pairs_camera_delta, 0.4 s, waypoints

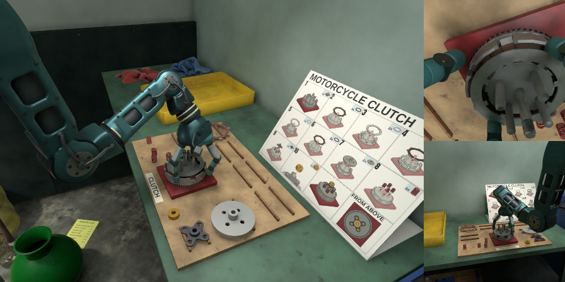R -46 73 749, -1 83 56, -93 -21 31, 102, tips 0 -41 153, 55 32 155, -63 36 154. Base. Camera 546, 1 -83 -56

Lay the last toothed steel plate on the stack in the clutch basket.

position x=-1 y=-1 z=-2 rotation rx=-0.4 ry=+0.2 rz=+0.1 grip=-14 thumb thumb_x=+0 thumb_y=+0 thumb_z=+0 index index_x=-2 index_y=-1 index_z=+1 middle middle_x=+6 middle_y=-4 middle_z=+2
